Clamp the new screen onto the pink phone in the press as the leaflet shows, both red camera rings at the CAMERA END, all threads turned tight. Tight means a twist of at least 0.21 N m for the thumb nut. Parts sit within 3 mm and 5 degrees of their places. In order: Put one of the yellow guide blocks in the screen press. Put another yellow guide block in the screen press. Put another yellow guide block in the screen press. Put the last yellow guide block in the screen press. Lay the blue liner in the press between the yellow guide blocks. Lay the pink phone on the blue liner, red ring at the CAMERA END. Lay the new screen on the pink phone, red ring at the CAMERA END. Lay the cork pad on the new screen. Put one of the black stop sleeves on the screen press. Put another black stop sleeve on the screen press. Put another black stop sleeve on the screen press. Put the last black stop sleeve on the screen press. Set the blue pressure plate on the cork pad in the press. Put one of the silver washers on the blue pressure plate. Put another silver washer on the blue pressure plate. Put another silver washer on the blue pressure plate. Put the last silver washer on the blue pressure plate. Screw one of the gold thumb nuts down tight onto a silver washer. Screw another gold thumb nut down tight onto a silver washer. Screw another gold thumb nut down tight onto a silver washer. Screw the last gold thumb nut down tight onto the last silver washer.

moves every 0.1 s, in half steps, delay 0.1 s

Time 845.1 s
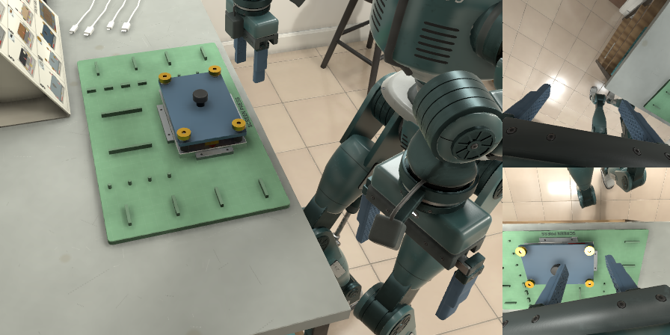C544 R503664484499600500549500413060e477628553 L545634347501600500441500581110e617593362

done
